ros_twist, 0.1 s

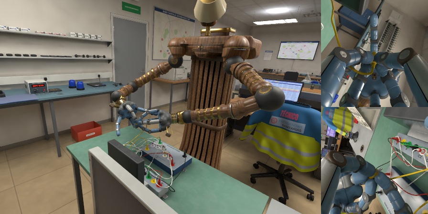R 669 -17 275, 14 92 -35, -40 -27 -88, 4, tips 0 -11 162, 115 0 177, 1 13 163, -129 0 171. L 650 -12 281, 77 -63 -13, 64 71 30, 6, tips 0 13 176, 15 0 175, 2 -12 176, -10 4 175. Base. Camera 1219 665 661, -70 -65 -30, -69 72 5

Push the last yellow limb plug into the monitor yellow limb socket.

right_twist: {linear: {x: 0.001, y: -0.003, z: 0.002}, angular: {x: 0.00, y: 0.00, z: 0.00}}
right_gripper: {position: 0.006}
right_thumb: {thumb_x: 0.000, thumb_y: 0.000, thumb_z: 0.000}
right_index: {index_x: 0.000, index_y: 0.000, index_z: 0.000}
right_middle: {middle_x: 0.000, middle_y: 0.000, middle_z: 0.000}
right_ring: {ring_x: 0.000, ring_y: 0.000, ring_z: 0.000}
left_twist: {linear: {x: 0.000, y: 0.000, z: 0.000}, angular: {x: 0.00, y: 0.00, z: 0.00}}
left_gripper: {position: 0.000}
left_thumb: {thumb_x: 0.000, thumb_y: 0.000, thumb_z: 0.000}
left_index: {index_x: 0.000, index_y: 0.000, index_z: 0.000}
left_middle: {middle_x: 0.000, middle_y: 0.000, middle_z: 0.000}
left_ring: {ring_x: 0.000, ring_y: 0.000, ring_z: 0.000}
cmd_vel: {linear: {x: 0.000, y: 0.000}, angular: {z: 0.00}}
